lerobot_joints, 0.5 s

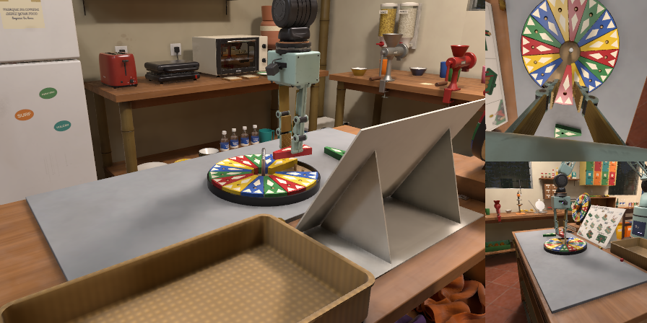R joints 9 47 106 -2 27 -93, 776 -125 110, 0 -1 -100, 100 -8 0, 39. Torso joints 249. Base. Camera 6 592 431, 76 -55 -34, -59 -81 -1
{"j1.pos": 9.2, "j2.pos": 46.9, "j3.pos": 106.4, "j4.pos": -1.7, "j5.pos": 26.5, "j6.pos": -93.3, "grip.pos": 22, "t1.pos": 249.4, "forward.pos": 0.0, "left.pos": 0.0, "turn_left.pos": 0.0}

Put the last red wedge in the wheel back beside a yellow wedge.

{"j1.pos": 9.4, "j2.pos": 48.2, "j3.pos": 106.6, "j4.pos": 0.2, "j5.pos": 24.9, "j6.pos": -95.9, "grip.pos": 16, "t1.pos": 249.3, "forward.pos": 0.0, "left.pos": 0.0, "turn_left.pos": 0.0}
